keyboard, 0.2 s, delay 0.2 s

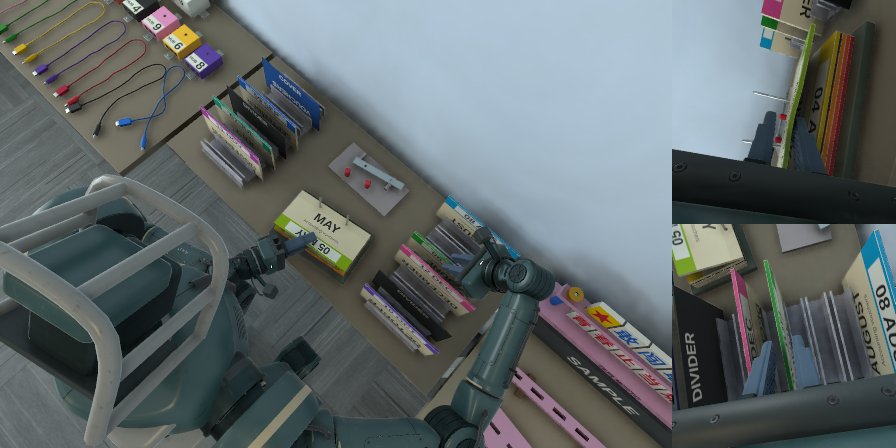R 292 918 228, -36 86 35, 69 0 72, 20. L -19 982 297, 90 10 43, -6 99 -10, 20. Base. Camera 1807, 4 95 32, 100 -4 0

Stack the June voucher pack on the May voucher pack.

R> f3
